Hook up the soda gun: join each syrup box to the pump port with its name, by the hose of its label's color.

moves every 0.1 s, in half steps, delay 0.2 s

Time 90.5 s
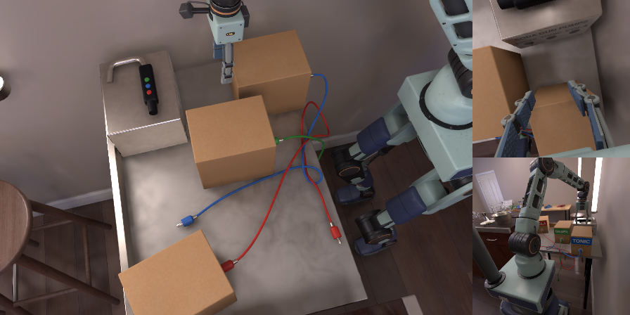C565 R485698409490599497473500596062e572603384

R563482417504462499500
R565492418507460495500
R564500416508458493500
R563506417512458491500
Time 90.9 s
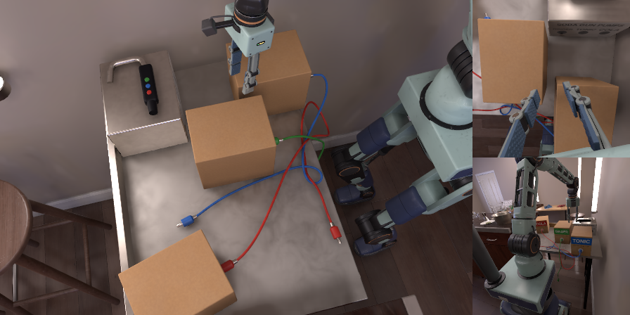C565 R497691392489599496449498586050e587594381

R563512417515458488500
R563516417515456488500
R563518417515456490500
R563518418515458490500
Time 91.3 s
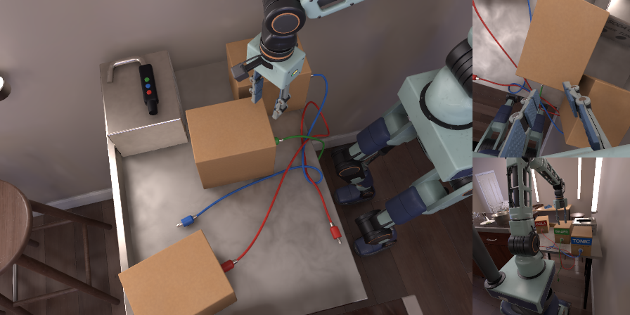C565 R512692374495600502424495565050e597591379

R565518418517458489500
R565522422517458489500
R569528427518456491500
R574538440519456493500
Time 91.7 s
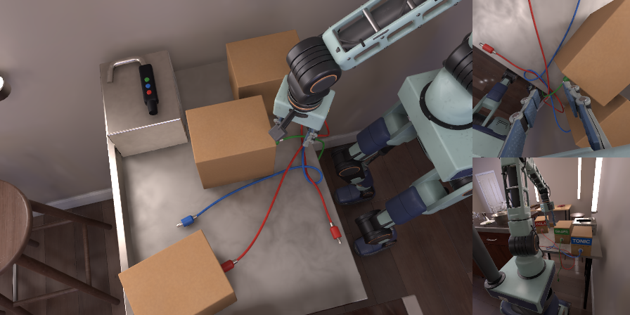C565 R527697354500599516405495532050e601590373

R577546454519458495500
R579556472522460496500
R577564490523462500500
R578570503522464502500e513506465
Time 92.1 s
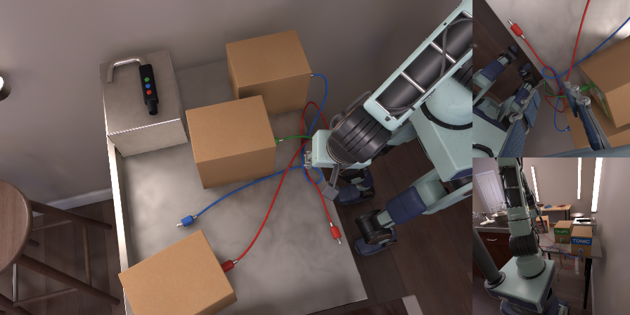C565 R542704342498596529400497502050e602591369

R574570510520468503500e510508460
R568574515521470505500
R561580520521470505500
R551586521522474507500
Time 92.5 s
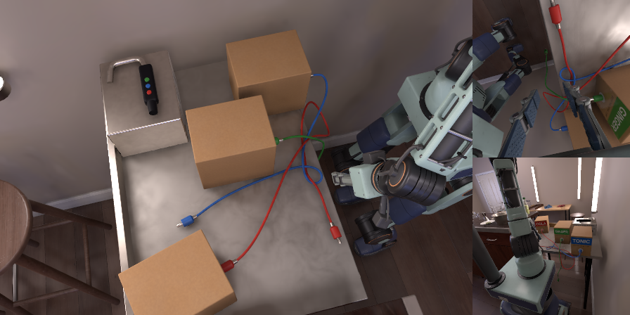C565 R559719342486589544403498474050e603593360

R539592524522478509500
R524596525522482509500
R514598527521484511500
R504600528521486511500
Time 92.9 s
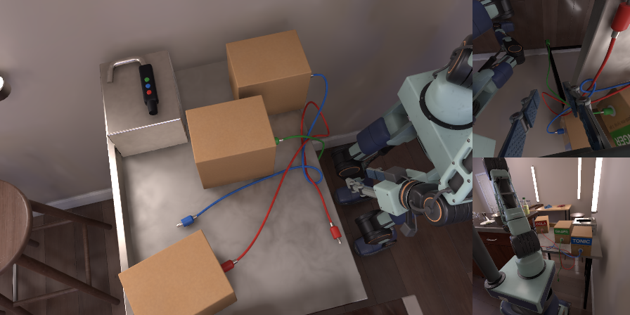C565 R571741348469577556412499453050e601607334

R498598529519488512500
R497596531519490512500
R498592529518490513500
R498574522514492510500
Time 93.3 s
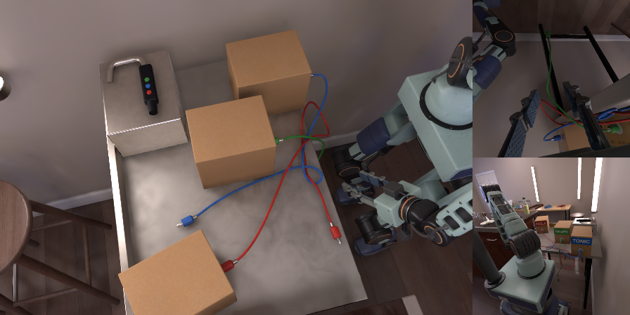C565 R571760354458565563416499445050e602627313

R497552516508494505500
R499528509503496503500
hold
hold
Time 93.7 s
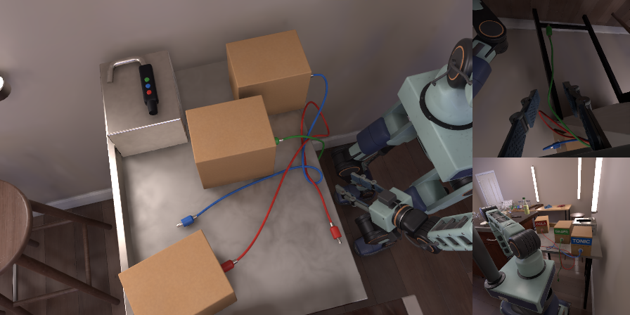C565 R570778359449553568420500440050e608654299

hold
R493522503503504501487
R485550506504506505500
R477572507505508509500
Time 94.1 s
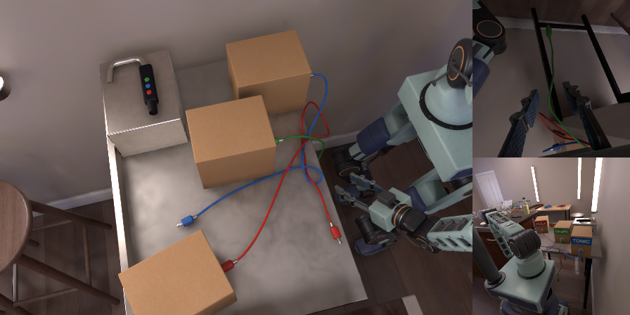C565 R570778359449553568420500440050e607656299

R475582507507510512500
R472590511509512512500
R472590511508512510500
R471590509506512511500
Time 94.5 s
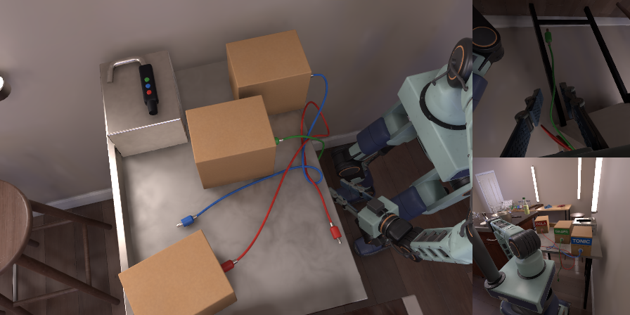C565 R565795361450545574416497446037e602680297

R471592509505510513500
R471590509505510513500
R475582507506508511500
R479568506503506507500
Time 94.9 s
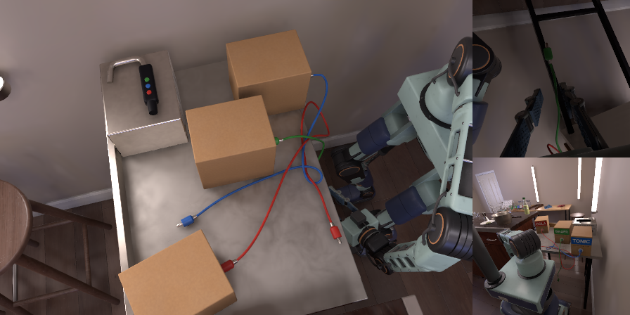C565 R560812363453536581412493453037e598699301

R484550504502504506500
R491528499499502503500
R497510499498500501500
hold
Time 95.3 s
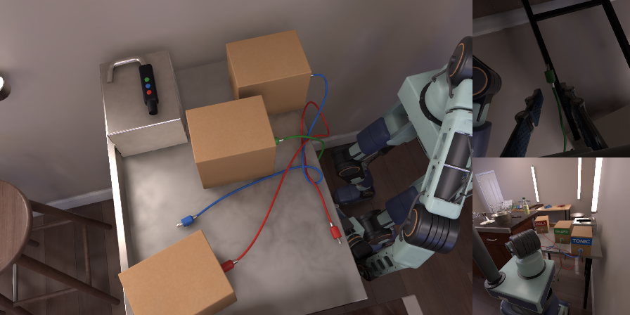C565 R555828365456529585410489458037e595721311

hold
R493506511498500501493
R486514525
R482518530
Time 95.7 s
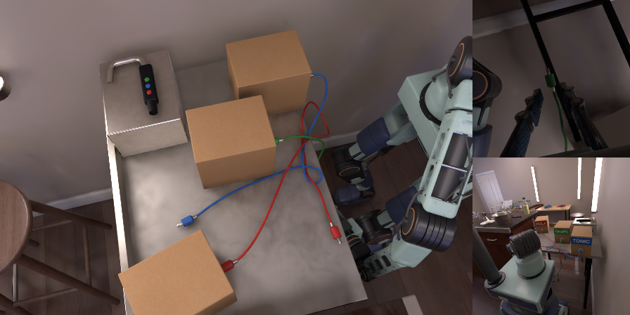C565 R555829364456530585410488458037e595721311

R483518528
R484518525
R485514523
R490508514
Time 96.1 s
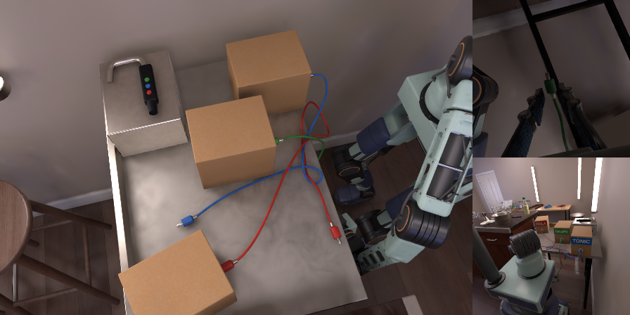C565 R551832371456530585410488458030e593725314

hold
hold
R502500499498500501471
hold
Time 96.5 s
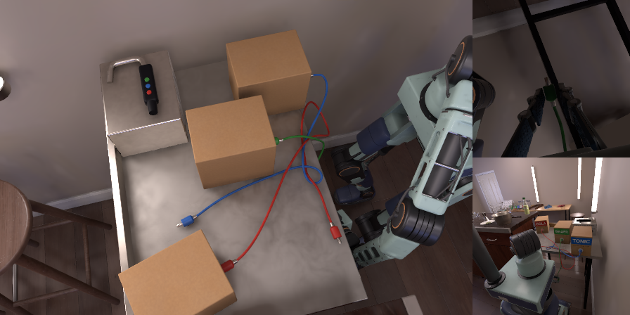C565 R549834373456530585410488458030e592726315

hold
hold
hold
hold
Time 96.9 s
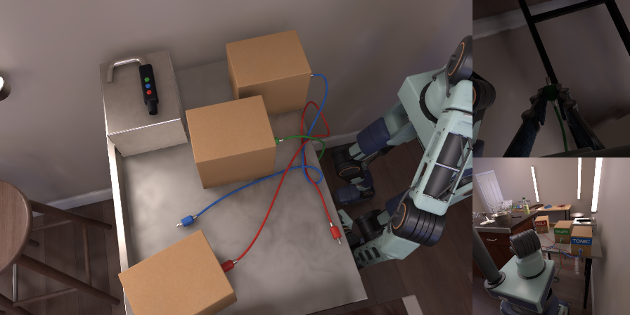C565 R549834373456530585410487458020e593725315

hold
hold
R509474495499498496500
R519446488497496493500
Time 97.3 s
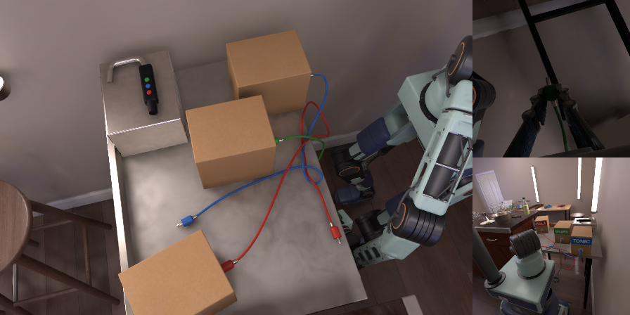C565 R549834373456530585410487458019e593725315

R526424484496494491500
R532412482496492489500
R535404478496494489500
R533404479496494489500
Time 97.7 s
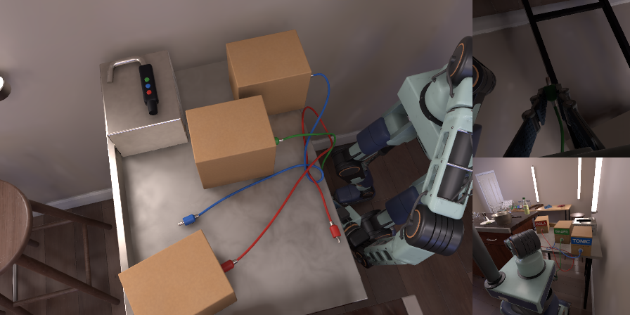C565 R555819370454537581412492454019e596706304

R532402482496496489500
R532402482494496489500
R527404481492500490500
R523402483489504489500
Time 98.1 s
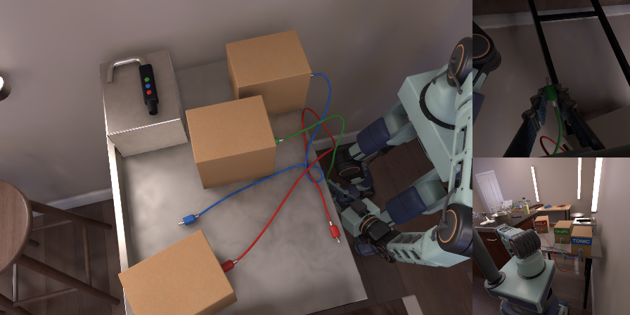C565 R561800366454544577413496450019e599685299

R520400484485510489500
R516400485483514489500
R511400485481516490500
R508398486478520491500
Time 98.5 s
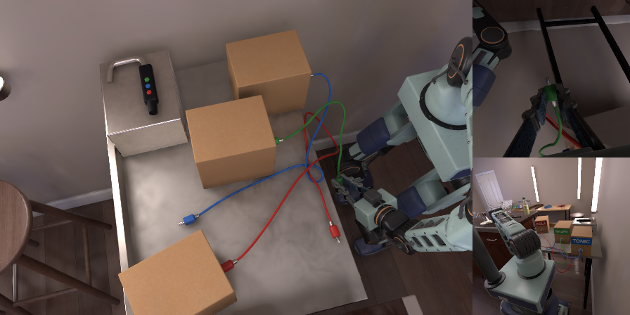C565 R567775361463559572411498455019e597647304

R506396487478522491500
R502398489477524490500
R495398493476528492500
R485398499474532495500
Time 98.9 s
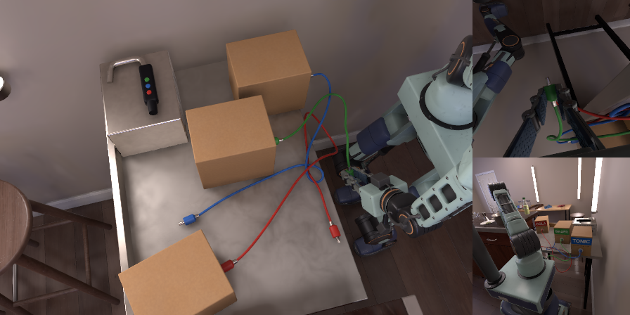C565 R569753358478574564405498469019e593615328

R474400505477538496500
R463406510478544498500
R453410516479548501500
R444414521482550503500
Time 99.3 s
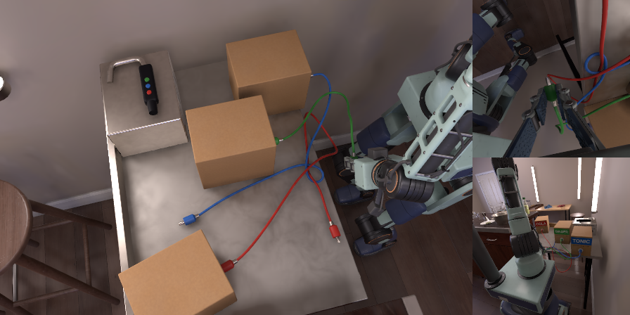C565 R564731359496586551400497497019e597596357

R439420525482552503500
R436422528482552504500
R436428535483552506500
R436436541484554508500
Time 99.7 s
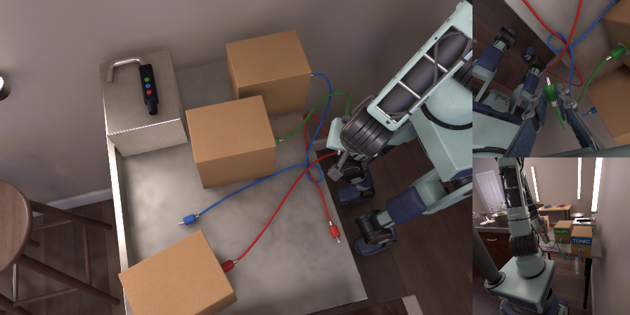C565 R553715364510592538405497531019e601591369

R434446551483554511500
R434454557485552512500
R435464565487550516500
R434472570487550518500
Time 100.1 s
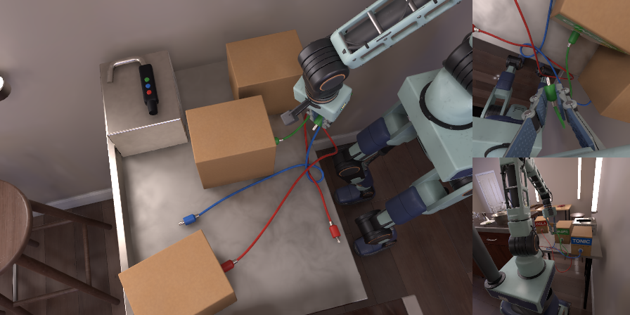C565 R537700375515597517429499571019e602590378

R429476574487550518500
R424482569489548517500
R415488551492540518500
R405492532492530518500
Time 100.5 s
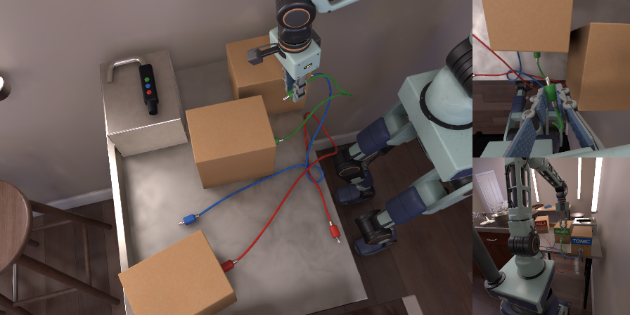C565 R524695389508600504457500590019e600590381

R400498512493518515500
R396504497494510513500
R394506486494506513500
R396508486494504513500
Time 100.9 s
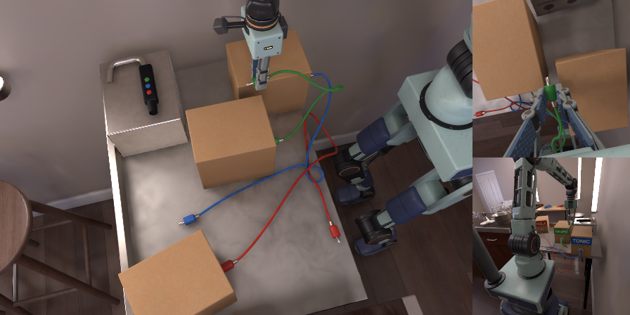C565 R500694395496600497476502597019e584596381

R400514491491504510500
R406522495490502508500
R423526499491500505500
R446520499
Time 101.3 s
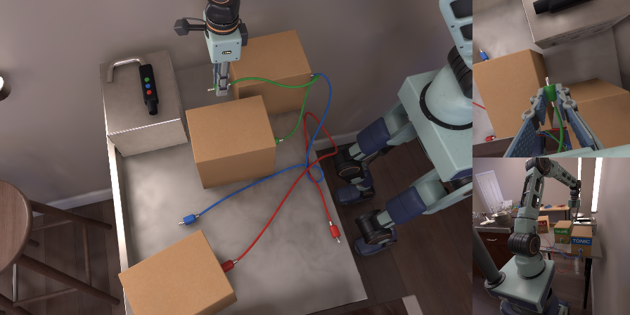C565 R478697393490599491479506598019e568605382

R473510497497500503500
hold
R502500499
hold
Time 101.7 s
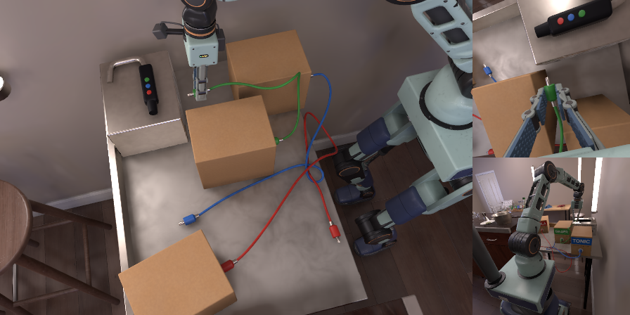C565 R470700393488599488479509597019e562610383

R500504500
R498520505499498503500e494504496
R495542510498498505500
R494562513496500506500
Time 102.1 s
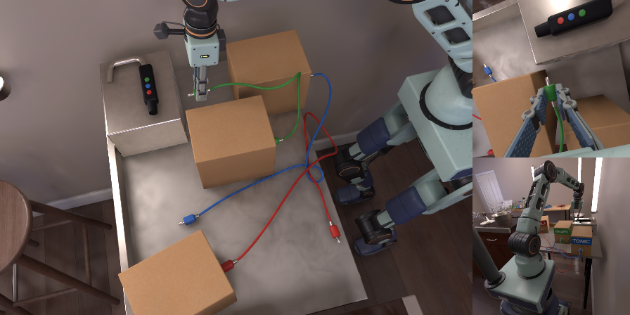C565 R470702393487598488479509597019e562610383

R495576515497500508500
R497582508498500507500
R497580499500500504500
R498570494
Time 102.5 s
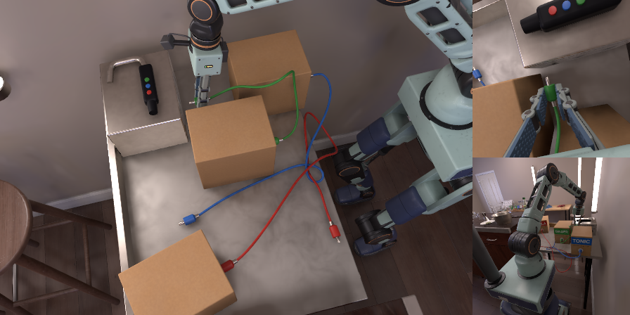C565 R469718396483597486478510597019e559613385

R499556496
R499544496
R497534497
R497516499
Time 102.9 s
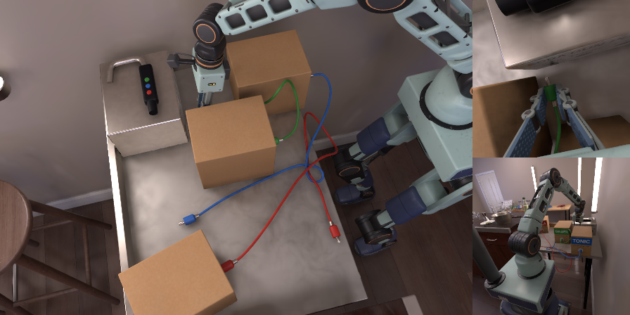C565 R469731395482597486478510597019e555618386

hold
hold
R500500500
R498500501
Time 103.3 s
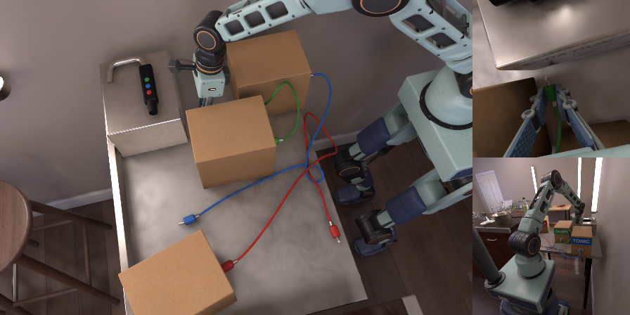C565 R469733395482597486478510597019e554619386

R489500506498500501500
R482500509
R480502503
R480500499501500502500
R481500496
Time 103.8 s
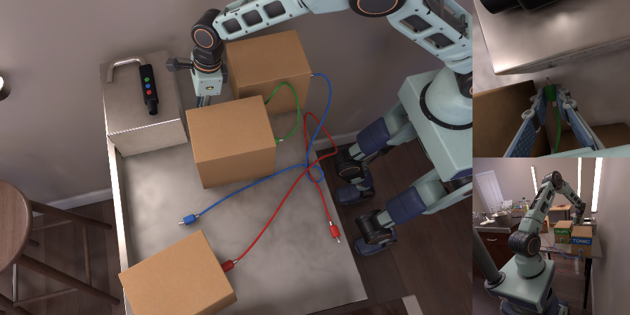C565 R466733396482597485478511597019e552621387

R481500496
R481500496
R479500495
R467496491
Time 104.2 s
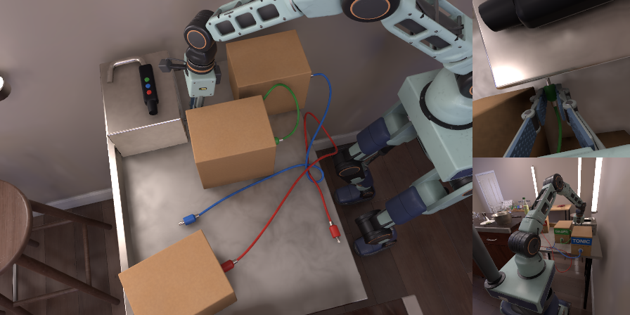C565 R462733395481597485478511597019e550624387

R460496490
R464496490
R469496492
hold
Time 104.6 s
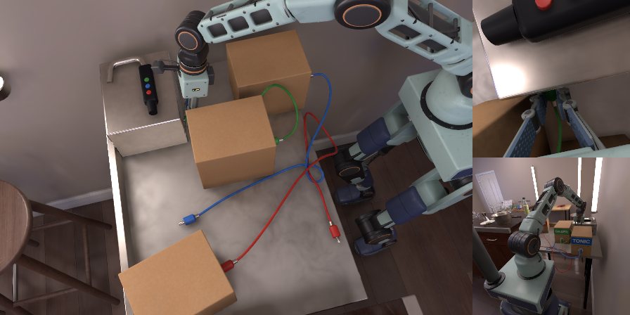C565 R459733394484598485478511597019e547628386

hold
R483498494
R494500496
R501502497
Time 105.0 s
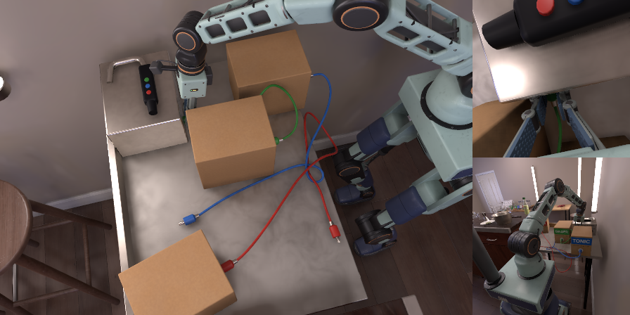C565 R459733394484598485478511597019e547627386

R506502498
R506502498
hold
hold
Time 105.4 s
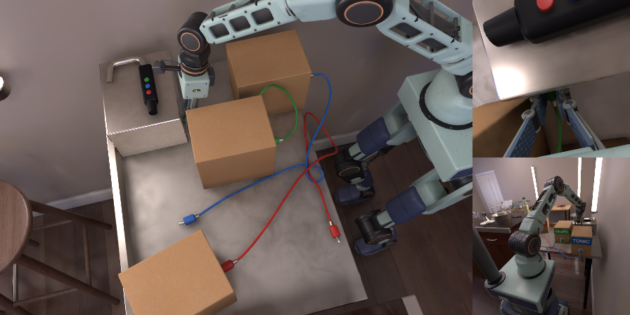C565 R459733394481597486478510597019e549625386

R506502498499500498510
hold
hold
hold
R501486504
